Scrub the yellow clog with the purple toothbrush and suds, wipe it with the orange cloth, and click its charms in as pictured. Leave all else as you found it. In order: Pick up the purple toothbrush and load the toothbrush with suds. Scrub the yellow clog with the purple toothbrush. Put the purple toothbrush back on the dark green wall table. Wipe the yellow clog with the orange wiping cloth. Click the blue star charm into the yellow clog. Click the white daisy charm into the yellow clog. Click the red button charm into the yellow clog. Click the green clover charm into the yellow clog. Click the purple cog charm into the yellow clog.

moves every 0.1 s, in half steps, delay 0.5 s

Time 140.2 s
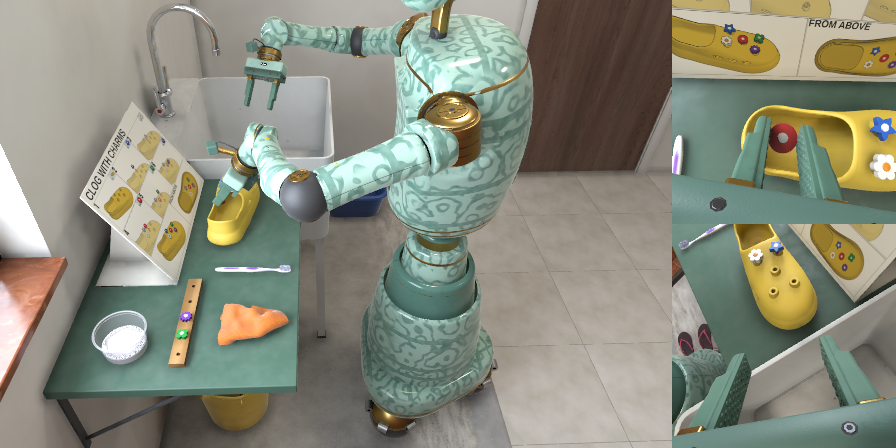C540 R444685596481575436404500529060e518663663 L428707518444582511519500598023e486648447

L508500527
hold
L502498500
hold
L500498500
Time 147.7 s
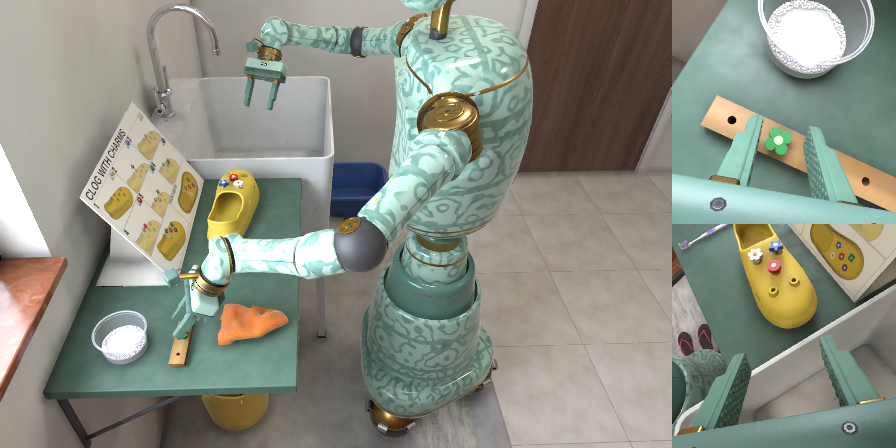C540 R444685596481574436404500529060e518663663 L419728431444581484473500596036e511652417

L500500500500500500464
hold
hold
hold
hold
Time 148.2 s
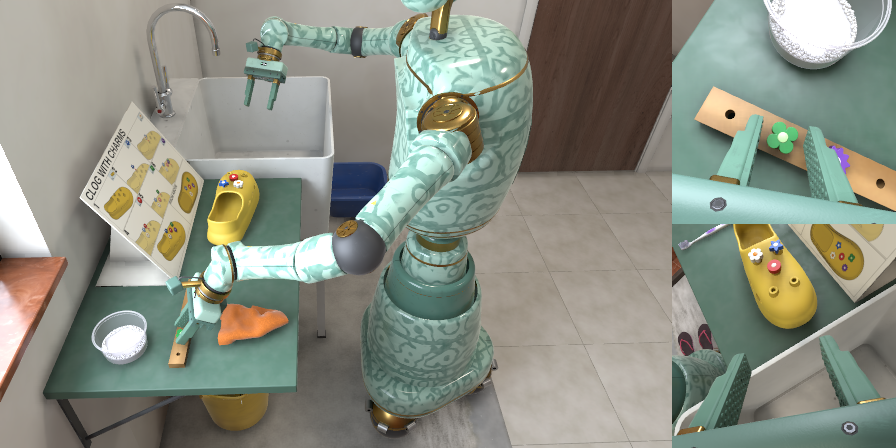C540 R444685596481574436404500529060e518663663 L419732431444581484473500596036e510654418

L500498500
hold
hold
L500486500
L500468500
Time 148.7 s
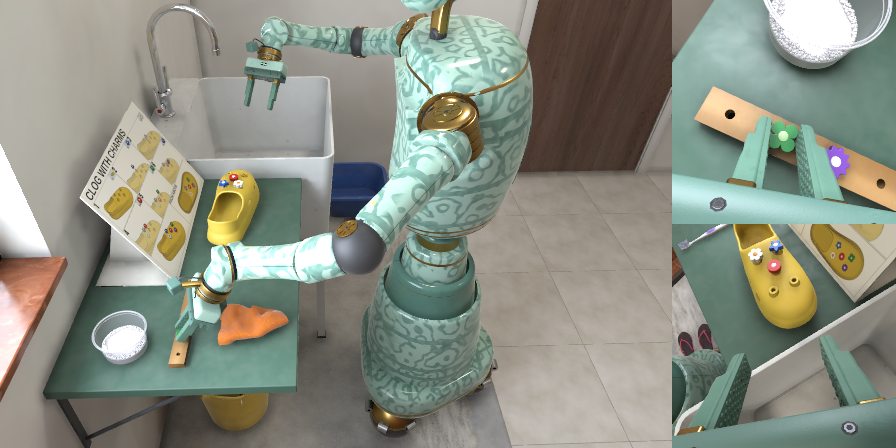C540 R444685596481574436404500529060e518663663 L419732431444582484473500596022e510655418

L500438502500502500500
L503420510500506500500
L507428543500510500500
L508450579500514500500
L508470601500514500500
L509482609500514498500e470494522
L511484611500514498500e464492527
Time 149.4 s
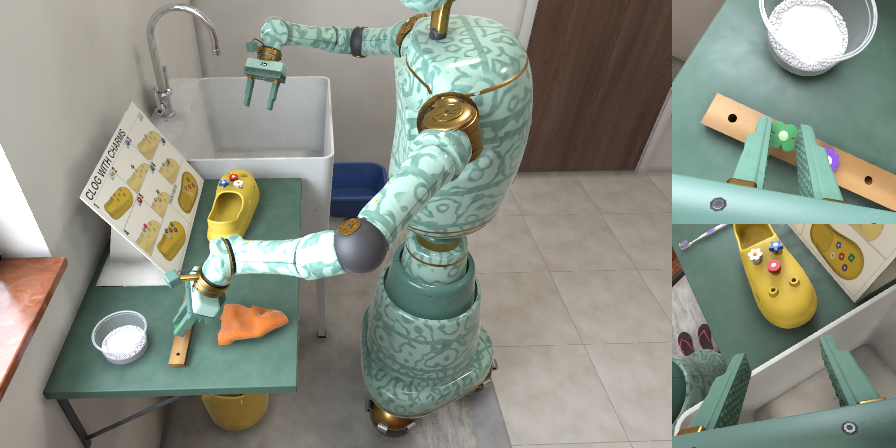C540 R444685596481574436404500529060e518663663 L419725431444581484473500596022e512651416

L513484611500514500500
L511484611500514500500
L511484611500514500500
L511486611500514500500
L511486609500516500500
